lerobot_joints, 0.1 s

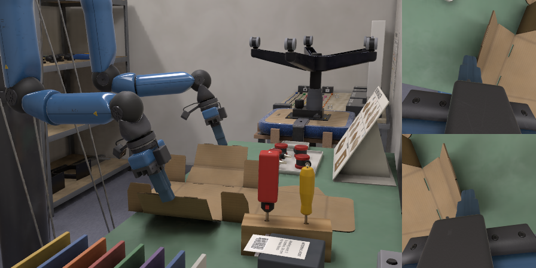R joints 12 -3 98 11 -75 -5, 491 -264 106, 37 10 -92, -11 -98 -15, 0. L joints 14 -4 99 11 -75 -5, 487 273 106, 37 -9 -92, 14 -98 15, 0. Torso joints 802. Base. Camera 874 -1248 486, -28 93 -22, 96 29 0
{"right_j1.pos": 12.1, "right_j2.pos": -3.2, "right_j3.pos": 98.2, "right_j4.pos": 10.6, "right_j5.pos": -74.9, "right_j6.pos": -4.9, "right_grip.pos": 0, "left_j1.pos": 13.5, "left_j2.pos": -3.8, "left_j3.pos": 98.7, "left_j4.pos": 10.7, "left_j5.pos": -74.9, "left_j6.pos": -5.0, "left_grip.pos": 0, "t1.pos": 801.6, "forward.pos": 0.0, "left.pos": 0.0, "turn_left.pos": 0.0}

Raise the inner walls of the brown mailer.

{"right_j1.pos": 11.3, "right_j2.pos": -3.5, "right_j3.pos": 102.1, "right_j4.pos": 17.8, "right_j5.pos": -79.6, "right_j6.pos": -1.8, "right_grip.pos": 0, "left_j1.pos": 12.3, "left_j2.pos": -4.0, "left_j3.pos": 102.7, "left_j4.pos": 17.4, "left_j5.pos": -79.3, "left_j6.pos": -1.6, "left_grip.pos": 0, "t1.pos": 801.5, "forward.pos": -0.1, "left.pos": 0.0, "turn_left.pos": 0.0}
